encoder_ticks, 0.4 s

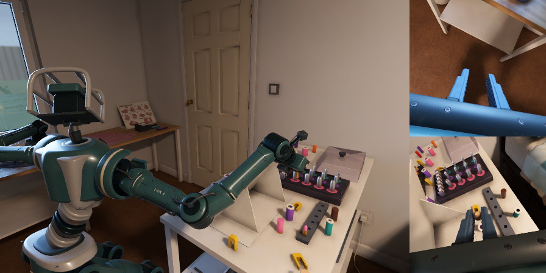R joints 136 102 -97 72 -100 75 -9, 367 -753 239, 72 -25 -64, -38 -92 -7, 14. L joints 83 132 -73 121 70 -93 -100, 145 649 139, -2 50 -86, 100 4 0, 33. Torso joints 253. Base. Camera -435 -835 603, 83 48 -30, 49 -87 -3
3598,3205,950,2870,910,2903,1945,14,2995,3548,1212,3419,2841,995,907,33,253,0,0,2048

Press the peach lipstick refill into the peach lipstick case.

3671,3208,1007,3059,831,3000,2106,7,2995,3548,1209,3419,2840,998,908,33,254,0,0,2048
